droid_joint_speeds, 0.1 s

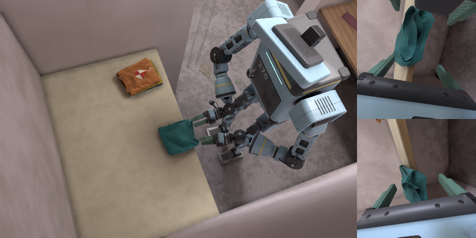R joints 38 12 -95 85 -45 -81 16, 401 -10 2, 96 0 -29, -29 0 -96, 110. L joints 5 25 -48 97 -70 -32 6, 396 108 -4, 93 -25 -28, -29 0 -96, 110. Torso joints 511. Base. Camera 862 498 1670, -21 -31 -93, -94 32 11

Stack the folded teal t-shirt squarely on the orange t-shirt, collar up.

[-0.02, -0.09, 0.00, -0.20, -0.09, -0.02, 0.08, 0.00, 0.05, -0.08, -0.01, -0.18, -0.30, 0.03, 0.26, 0.00, 0.000, 0.000, 0.000, 0.00]
